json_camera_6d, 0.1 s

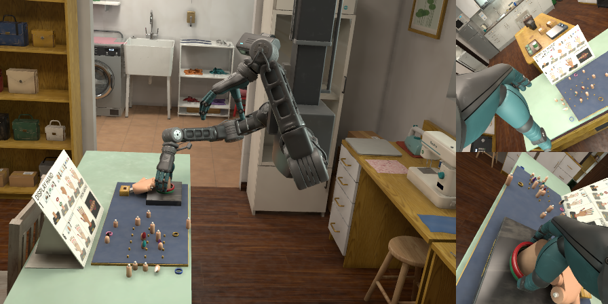R -269 145 2155, -9 93 34, -18 33 -93, 72, tips 15 5 124, 21 91 126, 4 92 125, -13 87 122. L -15 -110 1470, -7 93 35, 100 4 9, 96, tips 15 12 123, 21 -106 124, 4 -106 125, -13 -107 122. Base. Camera 980, 7 -93 -35
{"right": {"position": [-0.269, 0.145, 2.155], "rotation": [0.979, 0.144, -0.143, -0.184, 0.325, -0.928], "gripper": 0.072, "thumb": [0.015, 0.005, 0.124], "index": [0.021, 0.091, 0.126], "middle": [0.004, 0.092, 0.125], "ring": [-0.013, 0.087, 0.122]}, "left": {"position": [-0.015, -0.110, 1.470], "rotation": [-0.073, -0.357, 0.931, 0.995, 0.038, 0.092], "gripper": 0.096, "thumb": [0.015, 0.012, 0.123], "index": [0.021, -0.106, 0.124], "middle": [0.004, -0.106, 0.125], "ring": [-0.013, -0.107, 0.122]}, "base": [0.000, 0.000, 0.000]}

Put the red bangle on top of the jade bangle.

{"right": {"position": [-0.272, 0.146, 2.155], "rotation": [0.979, 0.144, -0.143, -0.183, 0.325, -0.928], "gripper": 0.057, "thumb": [0.015, 0.021, 0.124], "index": [0.020, 0.081, 0.126], "middle": [0.004, 0.086, 0.124], "ring": [-0.013, 0.086, 0.122]}, "left": {"position": [-0.015, -0.110, 1.470], "rotation": [-0.073, -0.357, 0.931, 0.995, 0.038, 0.092], "gripper": 0.096, "thumb": [0.015, 0.012, 0.123], "index": [0.021, -0.106, 0.124], "middle": [0.004, -0.106, 0.125], "ring": [-0.013, -0.107, 0.122]}, "base": [0.000, 0.000, 0.000]}
